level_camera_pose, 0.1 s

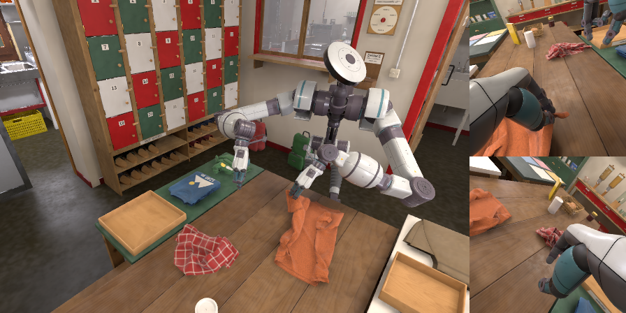R 41 727 1001, -1 100 0, -27 0 -96, 21, tips 21 29 153, 22 87 155, 9 54 93. L 300 797 1011, -29 94 18, 51 -1 86, 0, tips 21 -47 154, 31 -63 155, 7 -62 153. Base. Camera 902, 1 51 86, 100 -2 0
R510682500499600500473500404021t500500500i500500500m500500500 L575699503471594518551499586000t500500500i500500500m500500500 B500500500

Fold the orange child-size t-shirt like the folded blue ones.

R510682500500600500473500404021 L567702507479597513551499586000t505462483i497525487m500508495
